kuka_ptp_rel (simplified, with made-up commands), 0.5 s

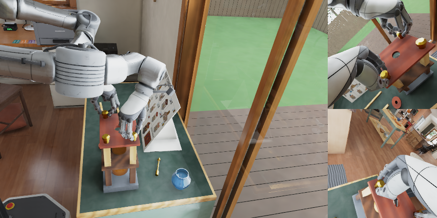R joints 83 36 -90 86 107 -105 -154, 606 -179 287, 0 0 -100, -77 -64 0, 20, tips 15 32 135, 25 68 136, 7 68 136, -11 43 70. L joints 69 32 -89 127 28 -90 103, 511 -35 287, 0 1 -100, -98 18 0, 21, tips 15 -31 134, 26 -69 135, 7 -67 135, -11 -43 71. Torso joints 922. Base. Camera 518 -844 866, 23 79 -57, 97 -21 9

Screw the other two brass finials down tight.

R: PTP_REL {A1 -1.93, A2 1.83, A3 3.51, A4 -7.83, A5 11.69, A6 4.99, A7 19.73}
R: GRIP(3.9)
R: SET_thumb({thumb_x 0.5, thumb_y 9.5, thumb_z -3.9})
R: SET_index({index_x -0.5, index_y -5.9, index_z -2.6})
R: SET_middle({middle_x 0.5, middle_y -6.4, middle_z -3.0})
R: SET_ring({ring_x 0.0, ring_y 0.1, ring_z -4.2})
L: PTP_REL {A1 3.16, A2 8.35, A3 -3.82, A4 -0.45, A5 1.25, A6 28.07, A7 -25.80}
L: GRIP(3.9)
L: SET_thumb({thumb_x 0.4, thumb_y -11.1, thumb_z -4.6})
L: SET_index({index_x -0.9, index_y 6.0, index_z -2.1})
L: SET_middle({middle_x -0.9, middle_y 6.0, middle_z -2.3})
L: SET_ring({ring_x 0.0, ring_y 0.0, ring_z -3.8})
